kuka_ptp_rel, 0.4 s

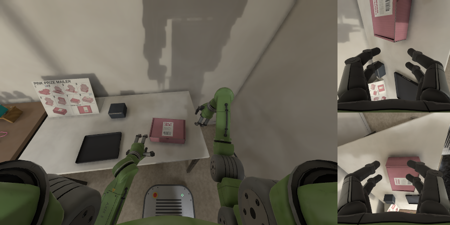R joints 8 -15 76 55 68 -138 -122, 528 -198 189, 16 23 -96, -98 16 -13, 59, tips 19 -38 146, 18 37 147, -18 38 147, -18 -37 147. L joints -16 -68 45 122 5 -63 32, 378 154 150, 73 -4 -68, -68 4 -73, 59, tips 19 38 147, 18 -37 147, -18 -37 146, -18 38 147. Torso joints 716. Base. Head 0 52. Camera 106 0 796, 61 0 -79, 0 -100 0

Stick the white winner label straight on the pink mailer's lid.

END
